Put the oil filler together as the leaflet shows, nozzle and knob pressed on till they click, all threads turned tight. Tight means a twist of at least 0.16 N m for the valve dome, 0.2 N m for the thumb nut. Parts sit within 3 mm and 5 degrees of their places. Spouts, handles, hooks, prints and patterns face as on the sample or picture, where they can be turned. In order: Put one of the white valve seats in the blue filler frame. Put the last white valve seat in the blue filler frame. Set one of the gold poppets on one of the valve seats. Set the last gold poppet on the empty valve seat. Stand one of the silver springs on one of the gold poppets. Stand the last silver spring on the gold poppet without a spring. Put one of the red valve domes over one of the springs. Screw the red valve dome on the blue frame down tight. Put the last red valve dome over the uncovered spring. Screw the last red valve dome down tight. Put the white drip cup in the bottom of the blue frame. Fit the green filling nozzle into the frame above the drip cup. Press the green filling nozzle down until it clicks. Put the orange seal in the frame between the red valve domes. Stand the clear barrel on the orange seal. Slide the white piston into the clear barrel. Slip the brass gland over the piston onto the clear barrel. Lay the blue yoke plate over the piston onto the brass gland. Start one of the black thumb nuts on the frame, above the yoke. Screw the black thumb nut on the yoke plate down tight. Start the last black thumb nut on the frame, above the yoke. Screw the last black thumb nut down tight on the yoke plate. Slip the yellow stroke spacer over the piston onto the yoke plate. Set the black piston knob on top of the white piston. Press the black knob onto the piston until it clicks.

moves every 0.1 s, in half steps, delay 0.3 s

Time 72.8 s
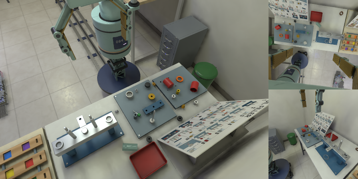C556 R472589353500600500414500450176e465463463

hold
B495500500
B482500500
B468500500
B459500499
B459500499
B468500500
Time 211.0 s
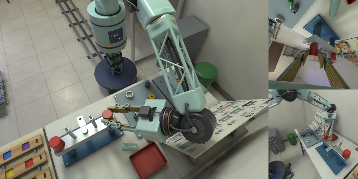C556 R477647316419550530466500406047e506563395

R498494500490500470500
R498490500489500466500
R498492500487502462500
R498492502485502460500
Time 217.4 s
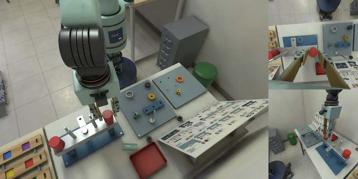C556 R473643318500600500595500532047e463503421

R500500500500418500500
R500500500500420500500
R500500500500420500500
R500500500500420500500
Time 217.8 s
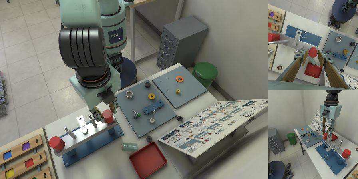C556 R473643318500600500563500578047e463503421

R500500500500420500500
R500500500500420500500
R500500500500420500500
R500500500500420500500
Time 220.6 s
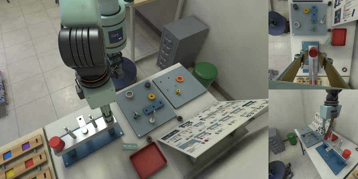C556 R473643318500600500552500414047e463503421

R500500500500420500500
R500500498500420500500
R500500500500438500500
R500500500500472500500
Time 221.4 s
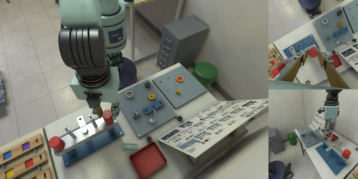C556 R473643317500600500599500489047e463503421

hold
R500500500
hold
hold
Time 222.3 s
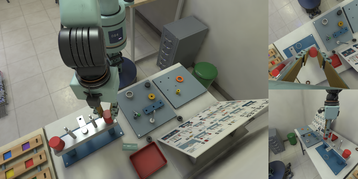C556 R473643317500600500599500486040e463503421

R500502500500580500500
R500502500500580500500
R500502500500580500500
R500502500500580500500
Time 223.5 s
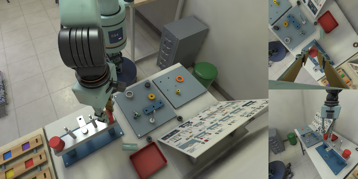C556 R473643317500600500457500410040e463503421

R500500500500582500500
R500500500500580500500
R500500500500580500500
R500500500500580500500
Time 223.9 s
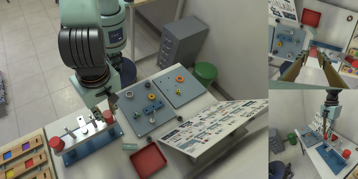C556 R473643317500600500412500452040e463503421

R500500500500580500500
R500500500500580500500
R502500500500580500500
R502500500500580500500
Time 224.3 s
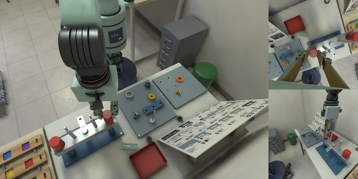C556 R473643317500600500400500505040e463503421

R500500500500580500500
R500500500500580500500
R500500500500582500500
R502500500500582500500
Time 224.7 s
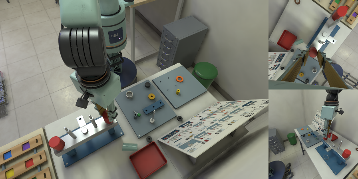C556 R473643317500600500422500562040e463503421

R502500500500580500500
R502500500500580500500
R500500500500580500500
R500500500500580500500
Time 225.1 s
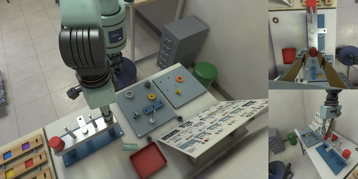C556 R473643317500600500481500598040e463503421

R502500500500580500500
R502500500500580500500
R502500500500580500500
R500500500500580500500
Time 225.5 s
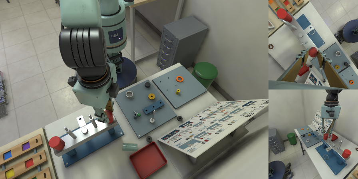C556 R473643317500600500534500594040e463503421

R500500500500580500500
R500500500500576500500
R502500500500546500500
R502500500500514500500
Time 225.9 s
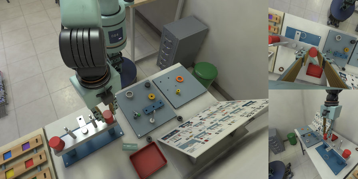C556 R473644317500600500587500550040e463503421

hold
hold
R500500500500500500510
R500500500500500500507
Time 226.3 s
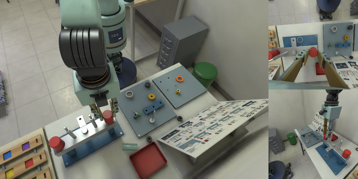C556 R473644317500600500595500531040e463503421

hold
hold
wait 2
R500500500500482500500
R500500500500448500500
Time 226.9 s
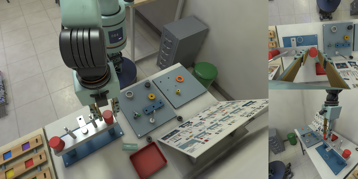C556 R473644317500600500595500531047e463503421

R500500500500426500500
R500500500500420500500
R500500500500420500500
R500500500500418498500
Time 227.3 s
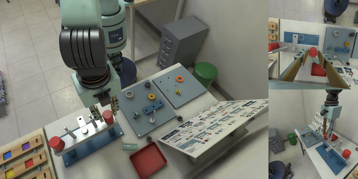C556 R473644318500600500579500561047e463503421

R500500500500420498500
R500500500500420500500
R500500500500420500500
R500500500500420500500
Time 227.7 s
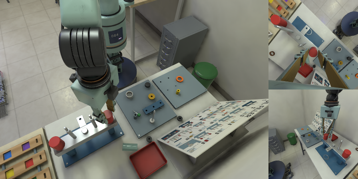C556 R473644317500600500536500593047e463503421

R500500500500420500500
R500500500500420500500
R500500500500420500500
R500500500500420500500
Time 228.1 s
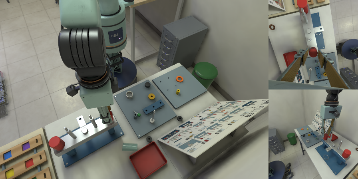C556 R473644317500600500475500597047e463503421

R500500500500420500500
R500500500500420500500
R500500500500420500500
R500500500500420500500
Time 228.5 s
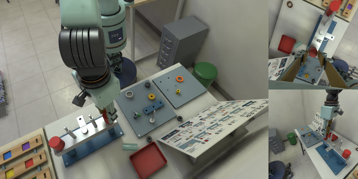C556 R473644318500600500418500558047e463503421

R500500500500420500500
R500500500500420500500
R500500500500420500500
R500500500500420500500
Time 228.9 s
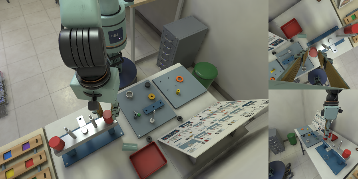C556 R473644318500600500400500507047e463503421

R500500500500420500500
R500500500500420500500
R500500500500420500500
R500500500500420500500
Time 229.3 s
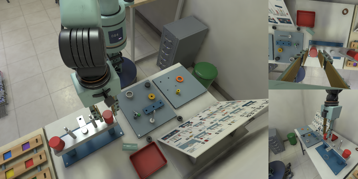C556 R473644318500600500419500441047e463503421

R500500500500420500500
R500500500500420500500
R500500500500420500500
R500500500500420500500
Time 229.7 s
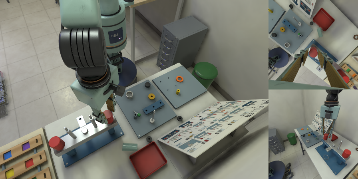C556 R473644318500600500462500408047e463503421

R500500500500420500500
R500500500500420500500
R500500500500420500500
R500500500500420500500
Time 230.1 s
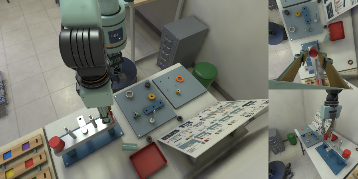C556 R473644318500600500530500405047e463503421

R500500500500420500500
R500500500500420500500
R500500500500420500500
R500500500500426500500
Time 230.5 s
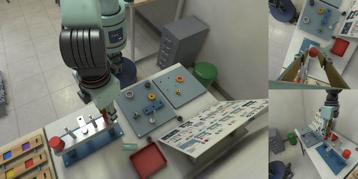C556 R473644318500600500575500434047e463503421

R500500500500454500500
hold
hold
R500500500500500500500
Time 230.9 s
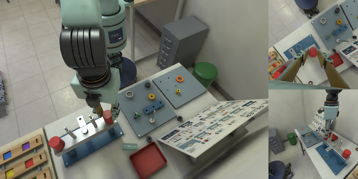C556 R473644318500600500599500485047e463503421

hold
hold
R500500500500500500487
hold
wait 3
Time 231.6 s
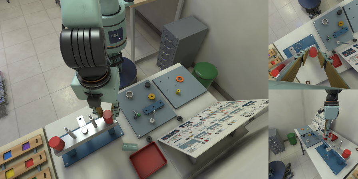C556 R473644318500600500599500488047e463503421

hold
R500500500500506498492
R500500500500536498500
R500500500500566500500
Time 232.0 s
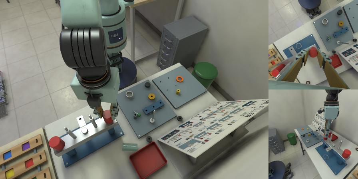C556 R473644318499600500599501488040e463503421

R500500500500578500500
R500500500500580500500
R500500500500580500500
R500500500500580500500
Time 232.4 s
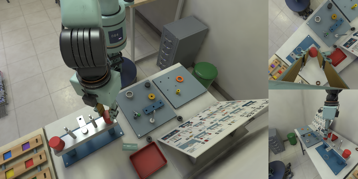C556 R473644318500600500586500449039e463503421

R500500500500580500500
R500500500500580500500
R500500500500580500500
R500500500500580500500
